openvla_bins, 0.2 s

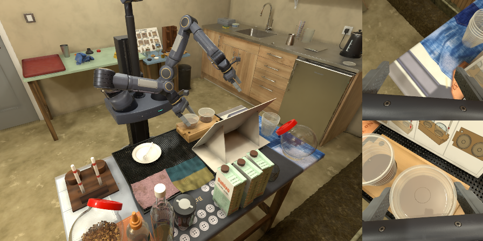R 55 -8 1178, 61 74 27, -31 55 -78, 97. L 365 -219 1312, 65 69 32, -21 57 -80, 104. Base. Camera 782, 0 -82 -58

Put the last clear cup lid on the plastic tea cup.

128 127 127 128 129 127 249 128 128 128 128 128 128 242 128 128 128
